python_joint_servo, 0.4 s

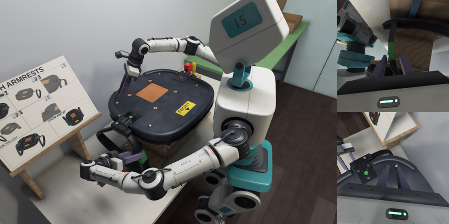R joints 104 14 -82 69 89 -78 24, 620 5 365, 39 28 -88, 55 -84 -3, 26. L joints 73 41 -86 50 146 -101 90, 466 201 178, -42 -80 -42, 89 -30 -33, 44. Torso joints 329. Base. Camera 86 816 1057, 25 -71 -66, -95 -31 -3
right.servo_j([1.813, 0.253, -1.432, 1.209, 1.550, -1.365, 0.419])
right.gripper.move(0.026)
left.servo_j([1.273, 0.724, -1.509, 0.871, 2.544, -1.758, 1.576])
left.gripper.move(0.044)
torso.move(0.329)
base.move(0.000, 0.000, 0.000)

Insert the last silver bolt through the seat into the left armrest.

right.servo_j([1.807, 0.466, -1.442, 1.301, 1.533, -1.353, 0.491])
left.servo_j([1.385, 0.882, -1.506, 1.038, 2.463, -1.775, 1.659])
left.gripper.move(0.057)
